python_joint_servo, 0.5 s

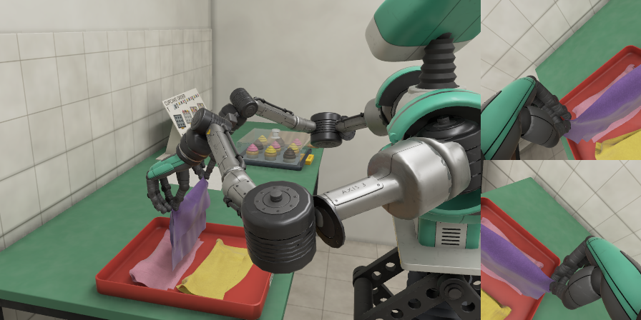R joints 63 37 -52 106 41 -84 44, 556 -103 203, 2 1 -100, 99 14 2, 0, tips 16 31 123, 21 44 123, 5 43 124, -13 47 122, -28 49 109. L joints 76 40 -68 105 47 -79 55, 556 98 201, 2 -2 -100, -100 9 -2, 0, tips 15 -35 123, 21 -47 124, 4 -44 124, -13 -47 121, -28 -49 109. Torso joints 280. Base. Camera 190 906 585, 24 -92 -30, -97 -25 2
right.servo_j([1.092, 0.644, -0.904, 1.844, 0.723, -1.469, 0.768])
right.gripper.move(0.000)
right.move_thumb(0.016, 0.031, 0.123)
right.move_index(0.021, 0.044, 0.123)
right.move_middle(0.005, 0.043, 0.124)
right.move_ring(-0.013, 0.047, 0.122)
right.move_little(-0.028, 0.049, 0.109)
left.servo_j([1.324, 0.705, -1.193, 1.834, 0.826, -1.380, 0.962])
left.gripper.move(0.000)
left.move_thumb(0.015, -0.035, 0.123)
left.move_index(0.021, -0.047, 0.124)
left.move_middle(0.004, -0.044, 0.124)
left.move_ring(-0.013, -0.047, 0.121)
left.move_little(-0.028, -0.049, 0.109)
torso.move(0.280)
base.move(0.000, 0.000, 0.000)

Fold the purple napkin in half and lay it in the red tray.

right.servo_j([1.094, 0.642, -0.905, 1.843, 0.721, -1.471, 0.769])
right.move_thumb(0.020, 0.064, 0.108)
right.move_index(0.018, 0.026, 0.113)
right.move_middle(0.005, 0.036, 0.119)
right.move_ring(-0.013, 0.048, 0.122)
left.servo_j([1.323, 0.708, -1.193, 1.836, 0.826, -1.379, 0.962])
left.move_thumb(0.020, -0.067, 0.107)
left.move_index(0.018, -0.026, 0.114)
left.move_middle(0.005, -0.036, 0.119)
left.move_ring(-0.013, -0.048, 0.121)
base.move(0.000, 0.003, 0.001)
